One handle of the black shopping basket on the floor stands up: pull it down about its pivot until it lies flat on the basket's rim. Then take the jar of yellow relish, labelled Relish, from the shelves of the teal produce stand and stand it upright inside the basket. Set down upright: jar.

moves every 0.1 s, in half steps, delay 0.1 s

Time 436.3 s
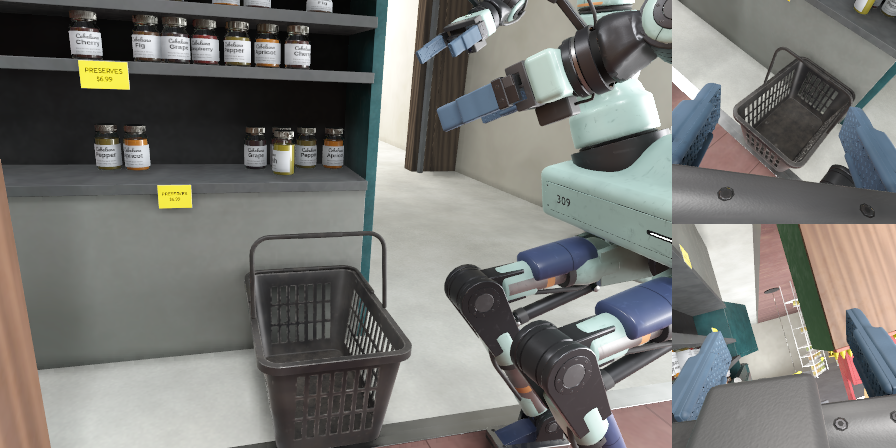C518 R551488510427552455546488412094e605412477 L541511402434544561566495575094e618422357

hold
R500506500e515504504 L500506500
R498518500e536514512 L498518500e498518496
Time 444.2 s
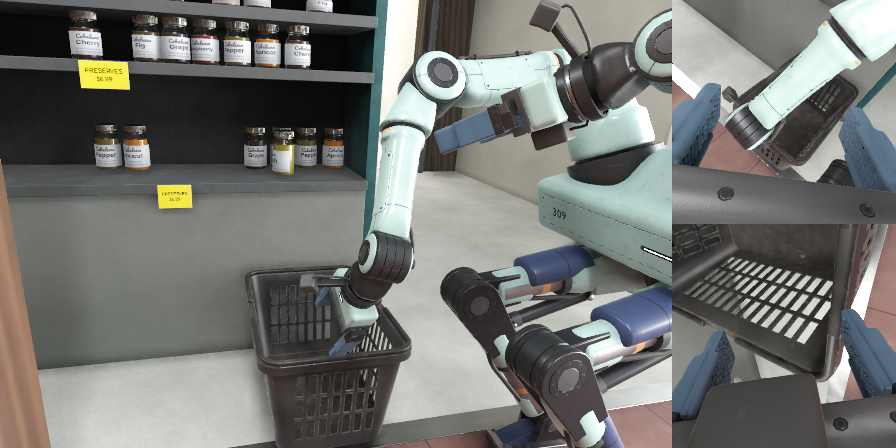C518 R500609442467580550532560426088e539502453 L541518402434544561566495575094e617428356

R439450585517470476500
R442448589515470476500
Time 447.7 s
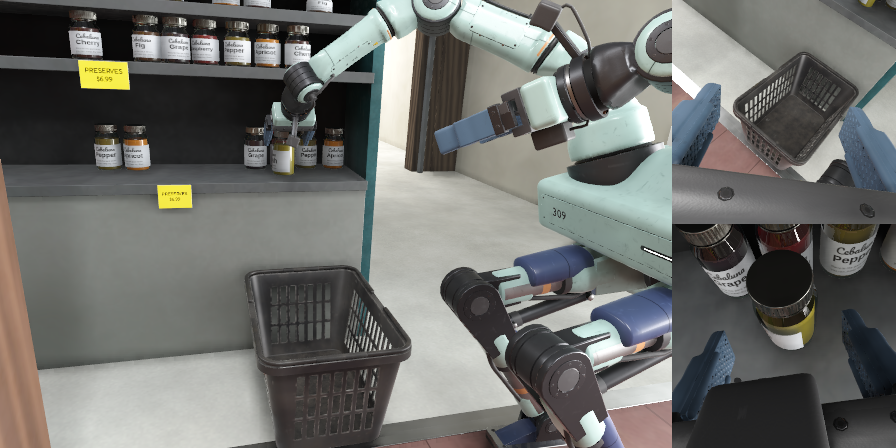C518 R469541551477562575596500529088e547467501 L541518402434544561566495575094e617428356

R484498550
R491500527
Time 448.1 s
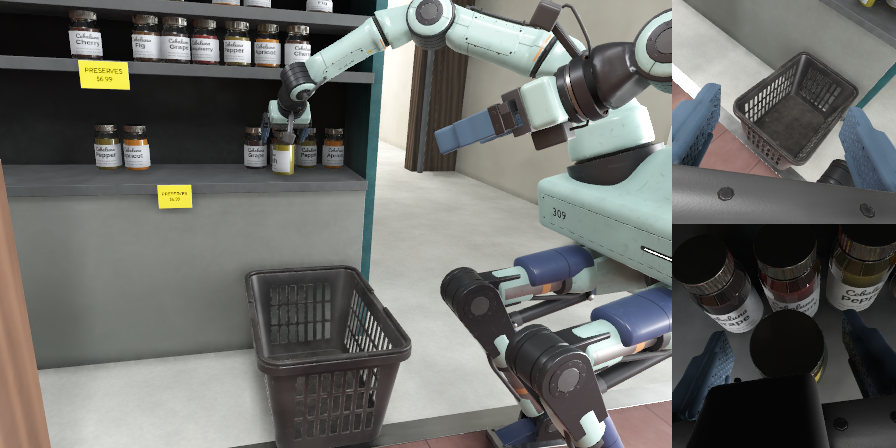C518 R466541561477562575596500529088e546473505 L541518402434544561566495575094e617428356

R500500498500500500460
R500500500500500500460
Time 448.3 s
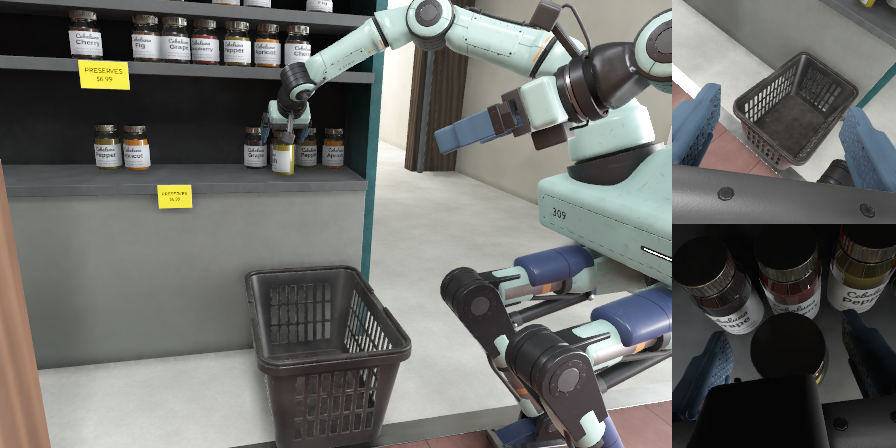C518 R466541561477562575596500529088e546473505 L541518402434544561566495575094e617428356

R500500500500500500460
R500500500500500500490
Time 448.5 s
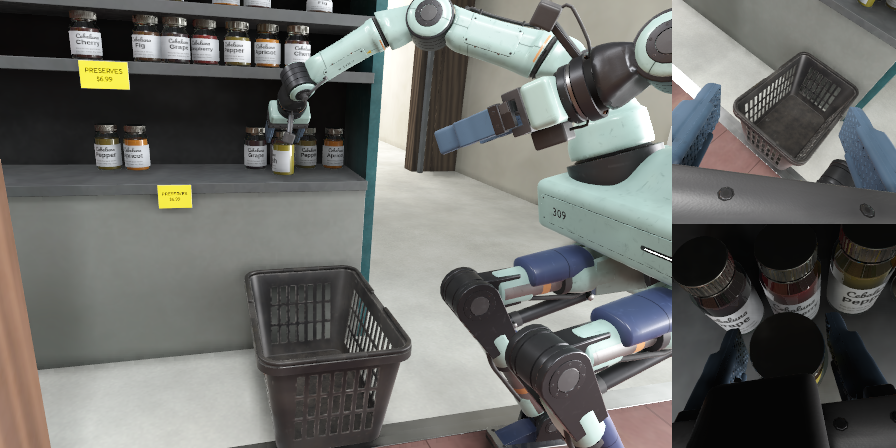C518 R466541561477562575596500529058e546473505 L541518402434544561566495575094e617428356

R500498500500500500490
R500492500500500500490
R500486500
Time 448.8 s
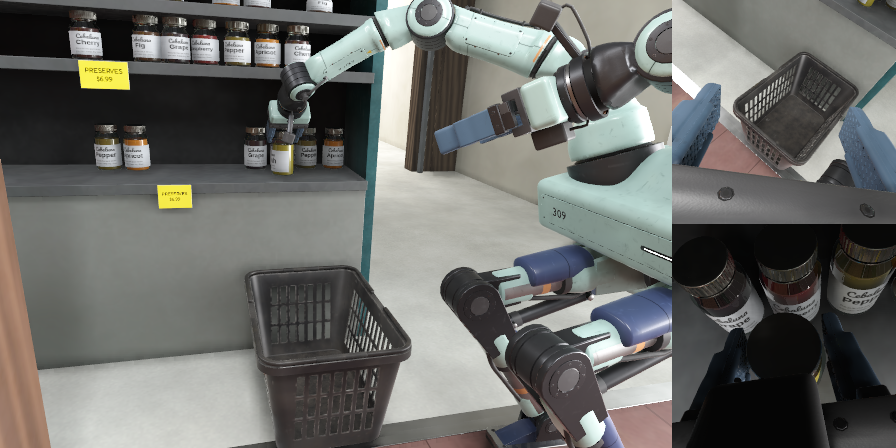C518 R466541561477562575596500529058e546473505 L541518402434544561566495575094e617428356

R500484500
hold
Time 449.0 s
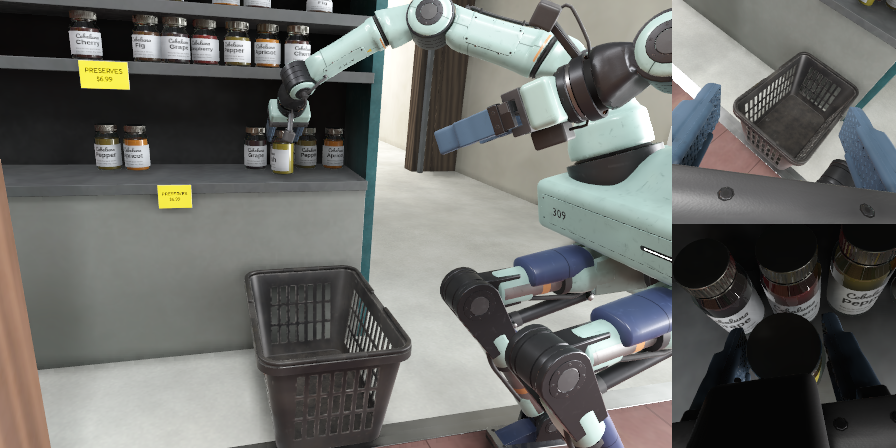C518 R466540561477563575596500530058e547472505 L541518402434544561566495575094e617428356

R500494498
hold
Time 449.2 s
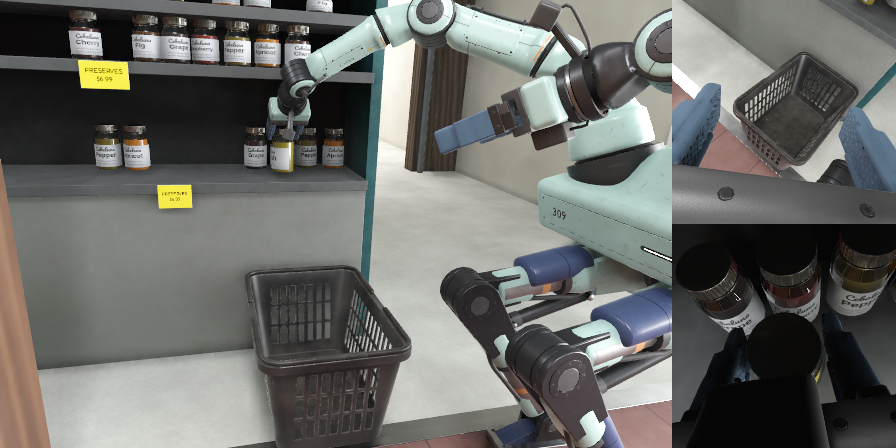C518 R466539561477563575596500529058e547472505 L541518402434544561566495575094e617428356

hold
hold
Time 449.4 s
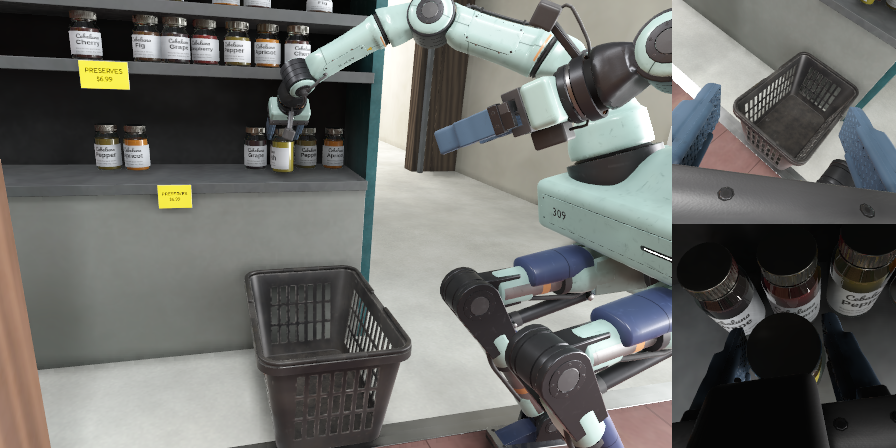C518 R466539561477562575596500529058e547472505 L541518402434544561566495575094e617428356

R500498500
R500496500
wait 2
R507498477
R515498454
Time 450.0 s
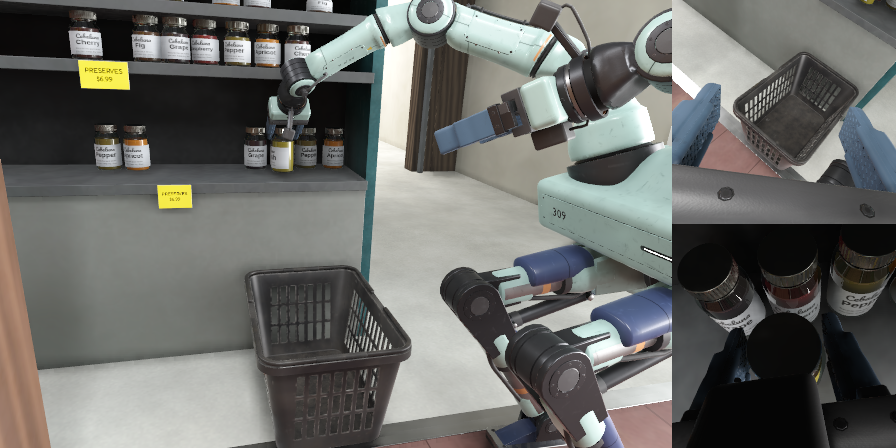C518 R466539561477562575596500529058e547472505 L541518402434544561566495575094e617428356

R519496437
R521496439
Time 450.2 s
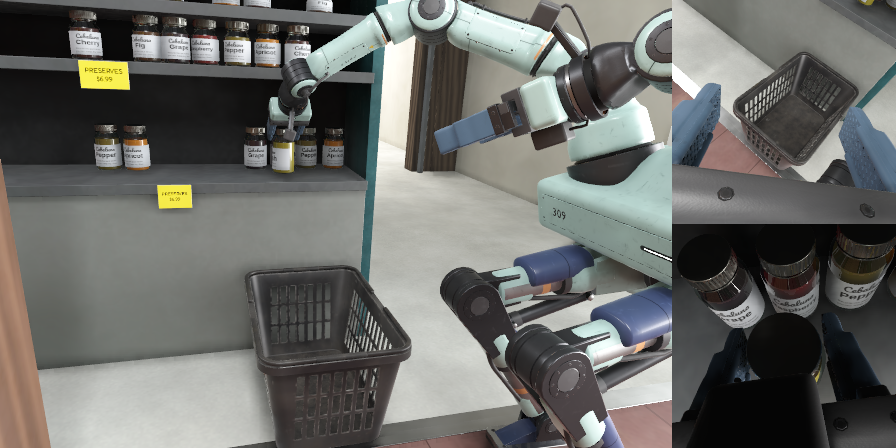C518 R467539557477562575596500530058e547469503 L541518402434544561566495575094e617428356

R519498439
R519500437
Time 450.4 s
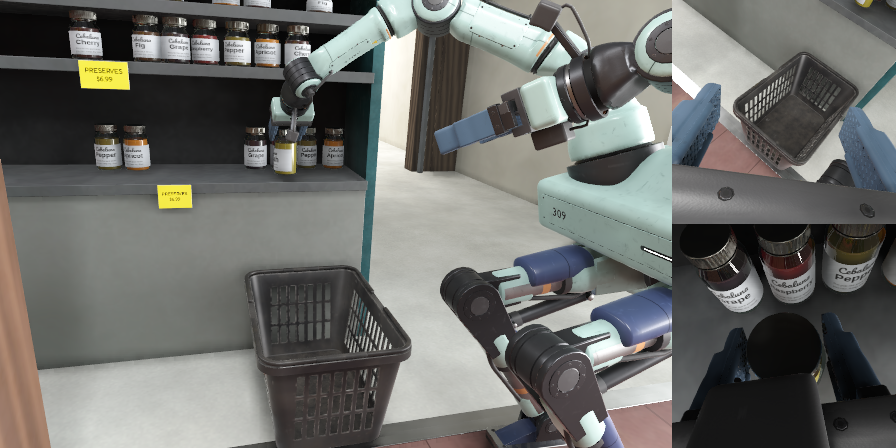C518 R469539551477562575596500530058e548466501 L541518402434544561566495575094e617428356

R521500435
R522500431
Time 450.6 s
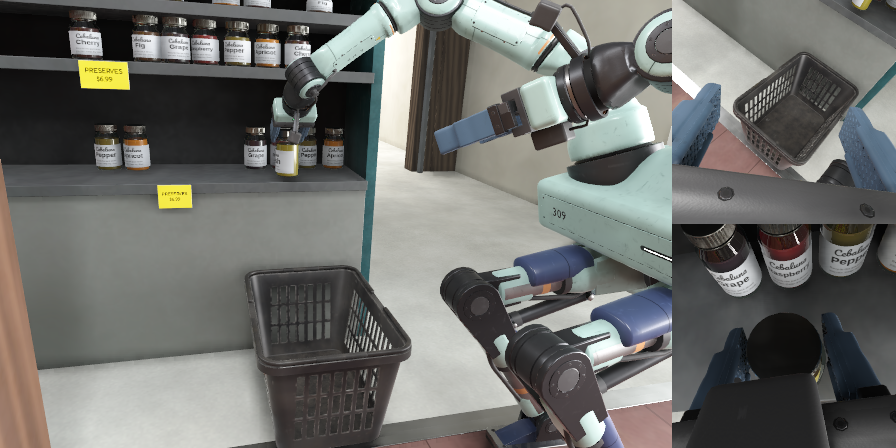C518 R471539546477562575596500529058e549463500 L541518402434544561566495575094e617428356

R524504425500498500500
R525516417500494500500
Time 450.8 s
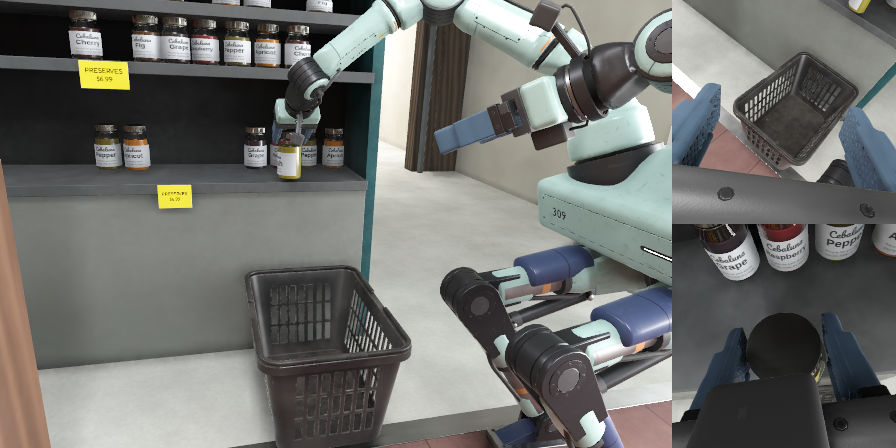C518 R473539539477562575596500529058e549461498 L541518402434544561566495575094e617428356

R523540417500486500500
R521568419500476498500
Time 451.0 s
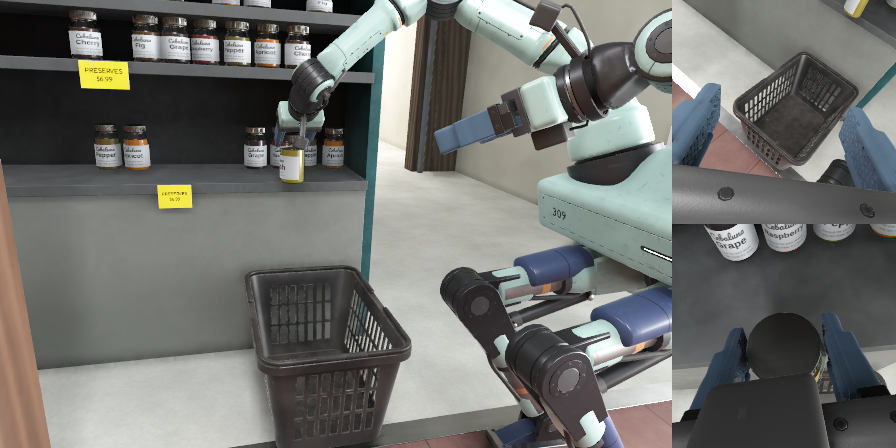C518 R475540531475562574595500531058e550459495 L541518402434544561566495575094e617428356

R519588423500470498500
R517594424500468500500e483528490
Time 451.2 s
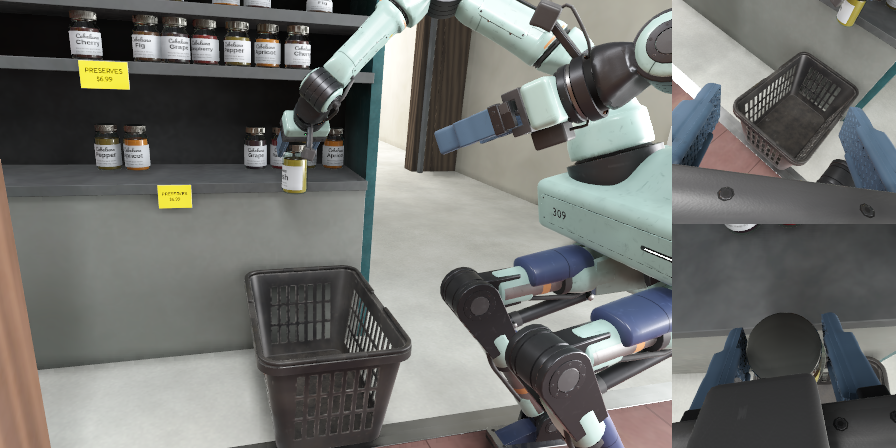C518 R477546524470562572593500538058e549459493 L541518402434544561566495575094e617428356

R518594426500468500500
R518596426500466500500
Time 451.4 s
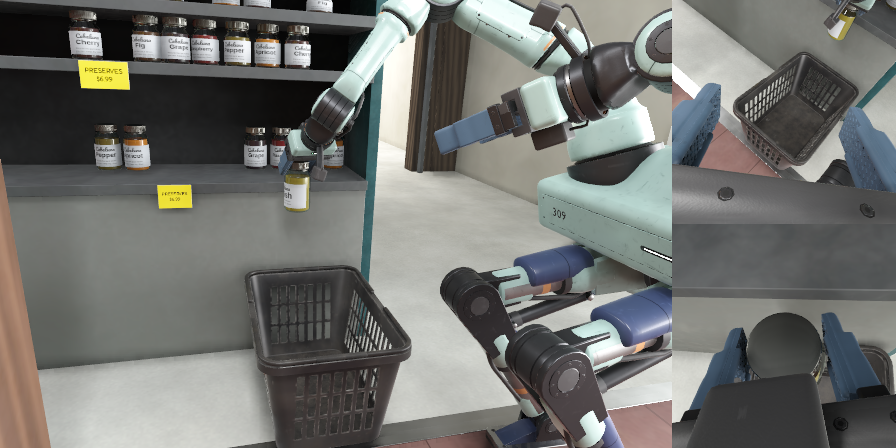C518 R479555516463562569588500547058e547462492 L541518402434544561566495575094e617428356

R518596428500468498500
R516598432500470498500
